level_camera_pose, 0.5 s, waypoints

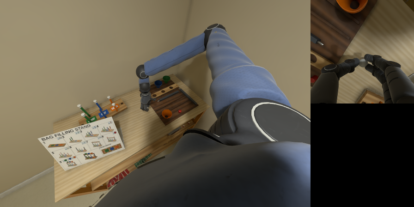R -74 757 525, 0 100 0, -44 0 -90, 12, tips 0 -18 176, 15 15 177, -15 19 178. Base. Head -31 53. Camera 868, 0 80 60, 100 0 0
R482689381500600500456500410012t500500500i500500500m500500500 B500500500 E500500

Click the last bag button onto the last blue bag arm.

R446675376500600500502500400000t500522490i500485493m500479491
